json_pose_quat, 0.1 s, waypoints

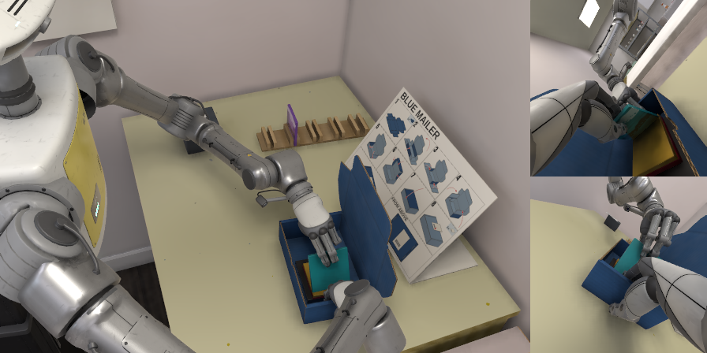R 590 -129 22, -2 24 -97, -8 97 24, 16, tips 16 34 135, 25 67 136, 6 67 135, -11 67 131. L 590 -39 108, 38 -44 -82, -7 86 -50, 3, tips 17 -40 134, 26 -59 135, 7 -59 135, -11 -46 60. Base. Camera 328 -710 1074, 12 70 -71, 99 -16 1
{"right": {"position": [0.590, -0.129, 0.022], "rotation": [0.006, 0.040, -0.992, -0.122], "gripper": 0.016, "thumb": [0.016, 0.034, 0.135], "index": [0.025, 0.067, 0.136], "middle": [0.006, 0.067, 0.135], "ring": [-0.011, 0.067, 0.131]}, "left": {"position": [0.590, -0.039, 0.108], "rotation": [0.177, -0.085, 0.949, -0.247], "gripper": 0.003, "thumb": [0.017, -0.040, 0.134], "index": [0.026, -0.059, 0.135], "middle": [0.007, -0.059, 0.135], "ring": [-0.011, -0.046, 0.060]}, "base": [0.000, 0.000, 0.000]}

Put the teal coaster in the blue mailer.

{"right": {"thumb": [0.016, 0.034, 0.134], "index": [0.025, 0.067, 0.135]}, "left": {"rotation": [0.177, -0.085, 0.949, -0.246], "gripper": 0.000, "thumb": [0.017, -0.039, 0.135], "index": [0.026, -0.059, 0.136], "middle": [0.007, -0.059, 0.136], "ring": [-0.011, -0.045, 0.061]}}
